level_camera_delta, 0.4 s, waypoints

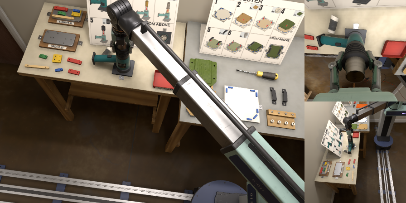R -64 904 632, 0 100 0, 100 0 -2, 57. Base. Camera 1860, 7 92 39, 100 -7 0

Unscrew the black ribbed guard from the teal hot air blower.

R500502500500442500490
